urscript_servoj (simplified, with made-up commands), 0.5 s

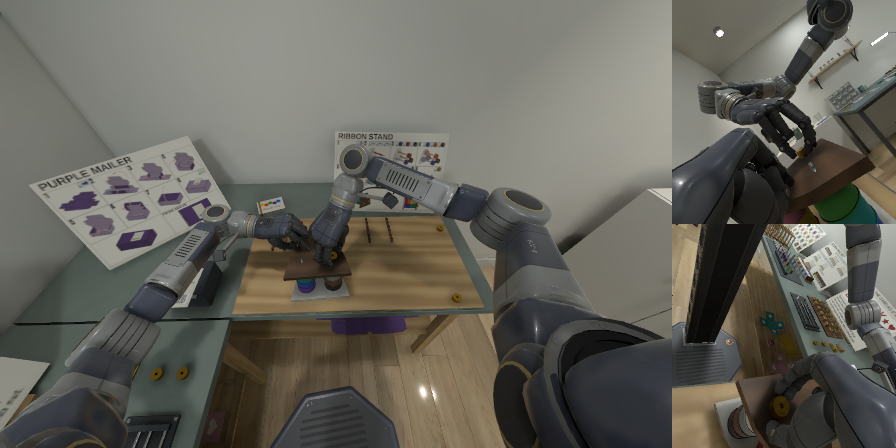R joints 26 81 -84 73 116 -91 -86, 441 -56 167, 0 0 -100, -69 72 0, 32, tips 15 23 124, 24 70 125, 6 70 125, -10 40 66, -22 39 59. L joints 30 54 -65 57 130 -85 -92, 483 13 154, -18 -69 -70, 18 67 -72, 0, tips 21 -44 80, 17 -48 125, 6 -44 75, -10 -40 66, -23 -38 59. Torso joints 581. Base. Camera 110 -12 641, 67 -10 -73, -15 -99 0
right: servoj([0.4520, 1.4179, -1.4588, 1.2805, 2.0315, -1.5937, -1.4951])
right: rq_move(171)
right: set_thumb([0.015, 0.023, 0.124])
right: set_index([0.024, 0.070, 0.125])
right: set_middle([0.006, 0.070, 0.125])
right: set_ring([-0.010, 0.040, 0.066])
right: set_little([-0.022, 0.039, 0.059])
left: servoj([0.5189, 0.9383, -1.1357, 0.9873, 2.2691, -1.4854, -1.6081])
left: rq_move(255)
left: set_thumb([0.021, -0.044, 0.080])
left: set_index([0.017, -0.048, 0.125])
left: set_middle([0.006, -0.044, 0.075])
left: set_ring([-0.010, -0.040, 0.066])
left: set_little([-0.023, -0.038, 0.059])
set_torso([0.581])
set_base([0.000, 0.000, 0.0000])

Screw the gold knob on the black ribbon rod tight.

right: servoj([0.4524, 1.4134, -1.4552, 1.2759, 2.0313, -1.5875, -1.4952])
right: rq_move(198)
right: set_thumb([0.015, 0.028, 0.124])
right: set_index([0.024, 0.065, 0.125])
right: set_middle([0.006, 0.065, 0.125])
right: set_little([-0.021, 0.039, 0.059])
left: servoj([0.5130, 0.9318, -1.1440, 0.9717, 2.2543, -1.4845, -1.6198])
left: set_index([0.020, -0.031, 0.117])
left: set_ring([-0.010, -0.041, 0.066])
set_base([0.000, 0.000, -0.0003])
